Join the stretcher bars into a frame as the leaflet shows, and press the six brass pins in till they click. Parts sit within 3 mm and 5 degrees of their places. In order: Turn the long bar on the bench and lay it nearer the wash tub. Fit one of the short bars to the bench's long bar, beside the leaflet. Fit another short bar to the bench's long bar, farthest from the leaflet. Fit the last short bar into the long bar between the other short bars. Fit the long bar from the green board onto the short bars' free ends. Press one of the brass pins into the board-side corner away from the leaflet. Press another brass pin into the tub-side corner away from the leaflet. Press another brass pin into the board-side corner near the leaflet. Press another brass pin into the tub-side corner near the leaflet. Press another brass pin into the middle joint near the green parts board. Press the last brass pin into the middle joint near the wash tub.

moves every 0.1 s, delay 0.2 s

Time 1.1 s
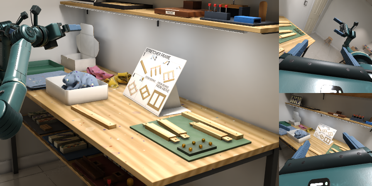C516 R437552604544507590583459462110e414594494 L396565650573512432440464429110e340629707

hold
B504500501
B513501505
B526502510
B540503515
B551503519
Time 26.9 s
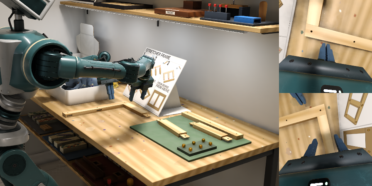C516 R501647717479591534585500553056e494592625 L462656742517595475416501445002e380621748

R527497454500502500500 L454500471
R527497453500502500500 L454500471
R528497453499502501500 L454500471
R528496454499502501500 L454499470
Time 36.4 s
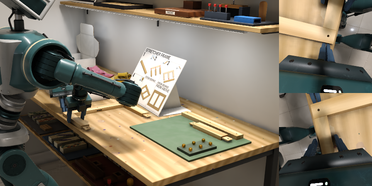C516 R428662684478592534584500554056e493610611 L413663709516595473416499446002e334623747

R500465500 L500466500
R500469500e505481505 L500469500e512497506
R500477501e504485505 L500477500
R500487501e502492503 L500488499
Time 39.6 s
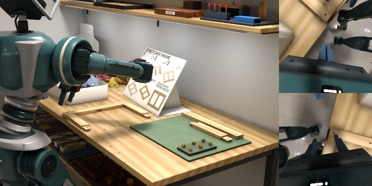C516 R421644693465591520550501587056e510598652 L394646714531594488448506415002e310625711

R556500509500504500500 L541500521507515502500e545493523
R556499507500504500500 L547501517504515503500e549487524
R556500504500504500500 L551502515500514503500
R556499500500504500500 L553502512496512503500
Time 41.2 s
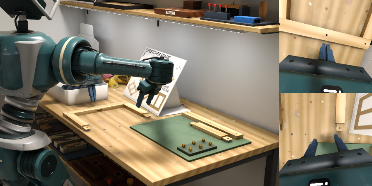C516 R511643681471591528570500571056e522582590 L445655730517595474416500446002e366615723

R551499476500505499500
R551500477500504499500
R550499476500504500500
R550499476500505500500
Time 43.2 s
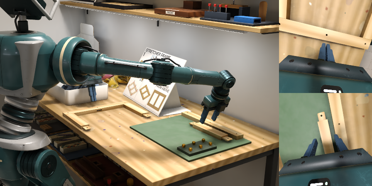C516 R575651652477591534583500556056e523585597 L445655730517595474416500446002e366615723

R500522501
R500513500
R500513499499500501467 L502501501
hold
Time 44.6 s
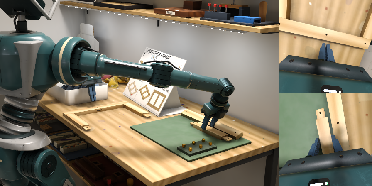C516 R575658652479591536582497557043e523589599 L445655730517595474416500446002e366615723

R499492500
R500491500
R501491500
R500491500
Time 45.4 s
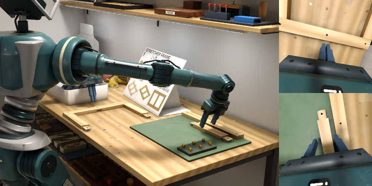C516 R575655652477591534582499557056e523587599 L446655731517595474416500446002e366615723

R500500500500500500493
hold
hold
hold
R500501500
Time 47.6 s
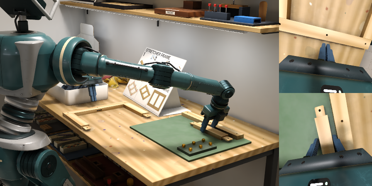C516 R575661652477591534583501556040e523590601 L446655731517595474416500446002e366615723

hold
hold
R500487500
R497474501
R485469506
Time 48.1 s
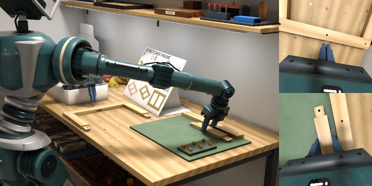C516 R575659652477591533583501556039e523589601 L446655731517595474416500446002e366615723

R471476513
R459486518
R453495520
R450500521
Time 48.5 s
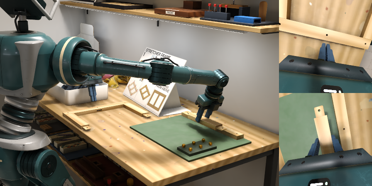C516 R567650655478592533583500555039e522584593 L446655730517595474416500446002e366615723

R450501522
R450501522
R450501521
R450501521500501501500
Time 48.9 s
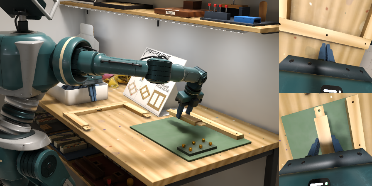C516 R544649665478592533583500555039e520580583 L446655730517595474416500446002e366615723

R449501522
R449501522
R450501521
R450501521
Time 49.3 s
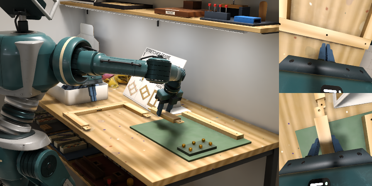C516 R523650673477591534584501555039e520580584 L446655730517595474416500446002e366615723

R450501522
R450501522
R450501521e507506525
R450501521500501500500e506507529
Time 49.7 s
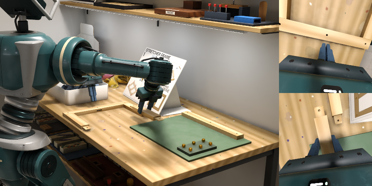C516 R502650682477591534584501555039e522584590 L446655730517595474416500446002e366615723

R450500522
R449502521
R452503520
R459508517
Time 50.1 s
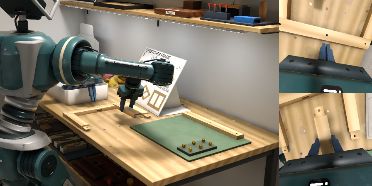C516 R481651691478591534584500554039e524588604 L446655730517595474416500446002e366615723

R468513513
R482519507
R494522503
R499515500
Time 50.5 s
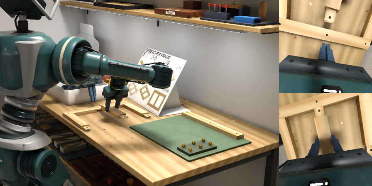C516 R468656696478591534584500554039e523594616 L446655731517595474416500446002e366615723

hold
hold
hold
R501504500 L501511499
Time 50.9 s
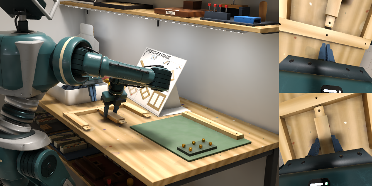C516 R467660696478591534584501554039e522596617 L446655730517595474416500446002e366615723

R501509501 L503521497
R499510502 L503524496500500501500
R498506503 L502518497
R499503502 L501510499
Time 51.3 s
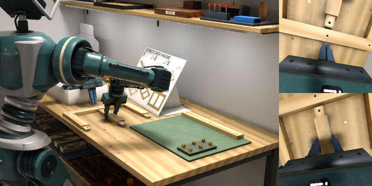C516 R467662697477591534584501554039e522597617 L447661730516595474416500446002e367617721

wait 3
R499503500500499500500
hold
R499503501
R497503503
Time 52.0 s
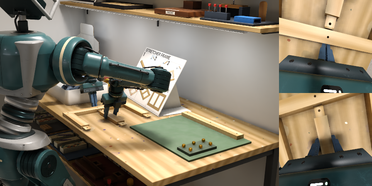C516 R467662697478591534584500554039e522598618 L447664729516595474416500446002e367618721

R496503505
R496503505500499500500
R497503505
R497503505
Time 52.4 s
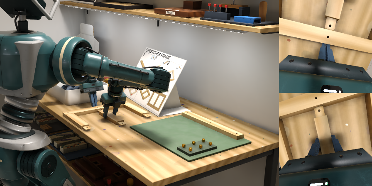C516 R466662698477591534584500555039e521598619 L447664729516595474416500446002e367618721

R496503505 L500501500
R496503505
R497503505
R497503505
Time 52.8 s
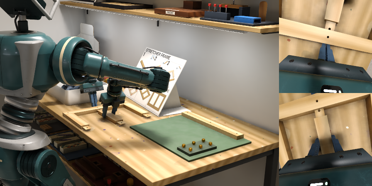C516 R465662700477591534583500555039e521599622 L447664729516595474416500446002e367618721

R497503505
R496503505
R497503505
R497503505
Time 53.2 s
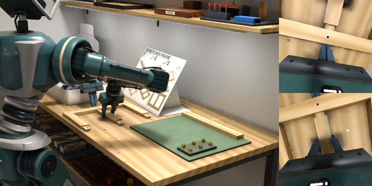C516 R463662702477591534583500555039e520600624 L447664729516595474416500446002e367618721

R496503505 L501500500
R496503505 L501500498e502504497
R497503505 L502500497
R497503505e499499507 L503500496
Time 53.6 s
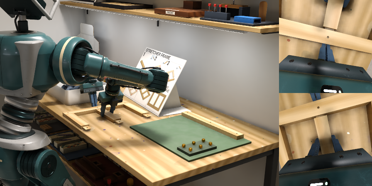C516 R462662704477591534583500555039e520600626 L447664729516595474416500446002e367618720

R497503504 L503500497
L503500496
R497503504
L503500496499501499500
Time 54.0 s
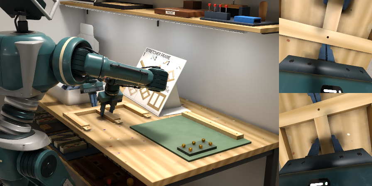C516 R462662705477591534583500555039e520600627 L447664729516596475416499446002e367619720

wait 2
R497503503500500500517 L502500498
R498503503 L501500500
L500500502
R500498500 L498498503
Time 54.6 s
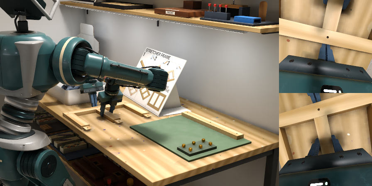C516 R462662705477591534583500555040e520600627 L447664729516595475416500446002e367619720

R500485499 L499488502
R502471500500501500500 L500477501
R507467499500504500500 L500468500
R513471497500508500500 L500465500
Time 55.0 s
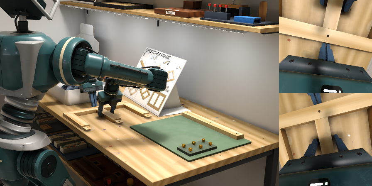C516 R461659705477591534583500555056e520598628 L447661729516595474415500447002e367617721

R518481496500513500500 L500469500
R521490496499517500500 L500477500
R524497496499519500500 L499488500
R526498496500520500500 L500495500
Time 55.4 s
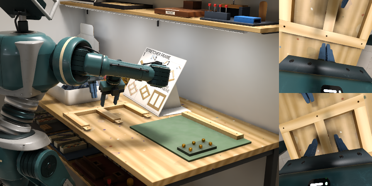C516 R467649704483591537590500543056e522594623 L447648729516595474415500447002e368612724

R526499495500520500500
R527499494499520500500
R527500494499519500500
R527499494499519500500
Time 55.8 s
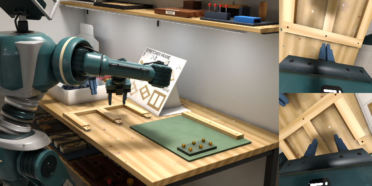C516 R476648703492592539598501519056e523593618 L447645729516595474415500447002e368611724

R526499494500520499500
R526499494500520499500e501494492
R526499494499520500500
R527498494499520500500
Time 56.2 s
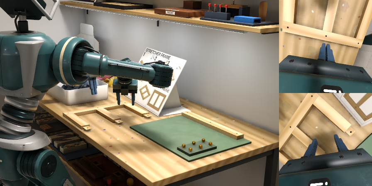C516 R489648700505592539599501487056e523591612 L447646729516595474415500447002e368611724

R526499493499519500500
R526499493500519500500
R526499493500520500500
R526499493500520500500
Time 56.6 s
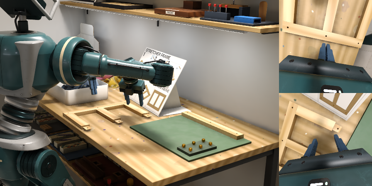C516 R498647698514592536593501463056e524590610 L447646729516595474415500447002e368611724

R526499493499519500500
R526499493499519500500
R525499493499520500500
R524499493500519500500
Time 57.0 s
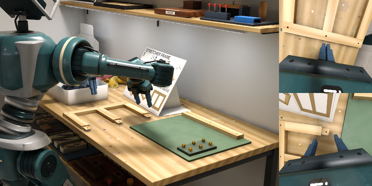C516 R511647695524593529577501436056e524589608 L447646729516595474415500447002e368611724

R515499496500512500500
hold
R500500500
hold
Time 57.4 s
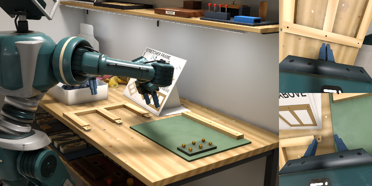C516 R519646692529593523561501421056e524589607 L447646729516595474415500447002e368611724

R502500500500501500500
R510500497500508500500
R519499495500515500500
R524499493500519500500
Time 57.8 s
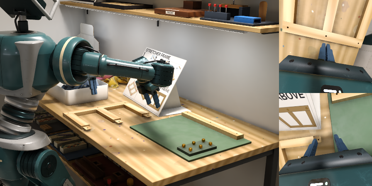C516 R520646692530593522558501418056e524589607 L447646729516595474415500447002e368611724

R525499492500520500500
R525499492499519500500
R525499492499519500500
R525498493500520500500
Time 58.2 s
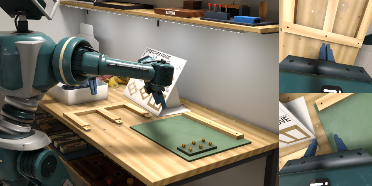C516 R531646689535593513533500406056e524589608 L447646729516595474415500447002e368611724

R525498492500520500500e500498504
R524498492500520500500e500498505
R524499492500519500500e500499506
R524500493500519500500e500501506
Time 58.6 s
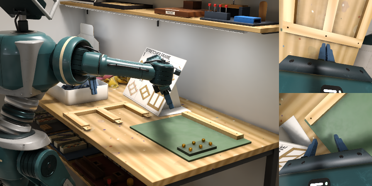C516 R540645686536593503509500400056e524589609 L447645729516595474415500447002e368611724

R524499493500520501500e500500506
R523499492500520501500e500501507
R523498492500519500500e500500509
R523499493500519500500
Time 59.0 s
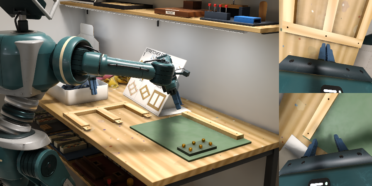C516 R551645683534594492477500403056e524589613 L447646729516595474415500447002e368611724

R524498493500520500500
R523499493500520500500
R523499493500519500500
R522499493500519500500
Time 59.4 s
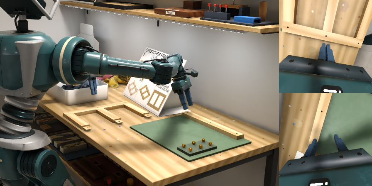C516 R561644680530594483450500413056e523589617 L447646729516595474415500447002e368611724

R521499493500520500500
R519500494500520500500
R517501495500519500500
R516503495500516500500
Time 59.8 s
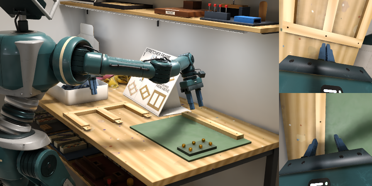C516 R570644678523594475428499431056e522590624 L447646729516595474415500447002e368611724

R516507495500512500500
R513514496500507499500
R507520498
R503515499
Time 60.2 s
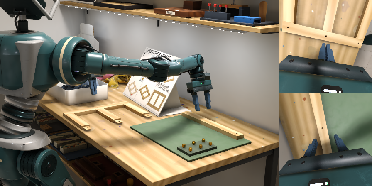C516 R576647676518594471416499445056e520591632 L447646729516595474415500447002e368611724

R501506500
hold
hold
R500510501501498500500
R500520503
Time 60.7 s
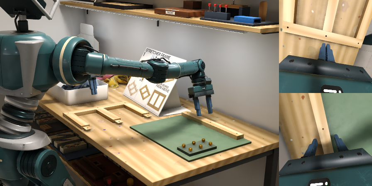C516 R577651676519594471416500445056e520592633 L447646729516595474415500447002e368611724

R500524503500498500500
R500520502
R500511500
hold
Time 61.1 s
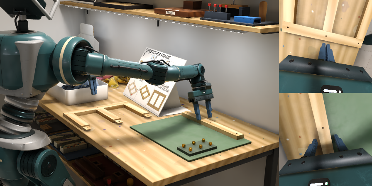C516 R577658677519594472418500443056e519595635 L447646729516595474415500447002e368611724

hold
R500500500500500500466
hold
hold
